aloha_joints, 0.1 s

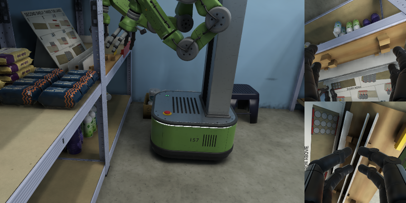R joints -17 -1 77 52 109 156 -70, 546 -66 590, 22 1 -98, -92 -32 -21, 9, tips 19 -12 146, 18 12 147, -18 12 146, -18 -12 146. L joints -14 -49 77 111 114 154 14, 389 123 591, 41 -9 -91, 40 91 9, 126, tips 18 74 147, 18 -74 147, -18 -74 147, -18 74 147. Torso joints 265. Base. Camera 173 1316 817, 4 -92 -39, -100 -6 3
[-0.245, -0.848, 1.352, 1.936, 1.998, 2.683, 0.244, 1.00, 0.018, 0.074, 0.147, 0.018, -0.074, 0.147, -0.018, -0.074, 0.147, -0.018, 0.074, 0.147, -0.304, -0.024, 1.346, 0.914, 1.906, 2.729, -1.230, 0.07, 0.019, -0.012, 0.146, 0.018, 0.012, 0.147, -0.018, 0.012, 0.146, -0.018, -0.012, 0.146, 0.265, 0.000, 0.000, 0.000]

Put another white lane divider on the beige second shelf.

[-0.243, -0.849, 1.354, 1.935, 1.999, 2.684, 0.243, 1.00, 0.018, 0.074, 0.147, 0.018, -0.074, 0.147, -0.018, -0.073, 0.147, -0.018, 0.074, 0.147, -0.440, 0.134, 1.243, 0.829, 1.831, 2.800, -1.011, 0.07, 0.019, -0.012, 0.146, 0.018, 0.012, 0.146, -0.018, 0.012, 0.146, -0.018, -0.011, 0.146, 0.265, 0.000, 0.000, 0.000]
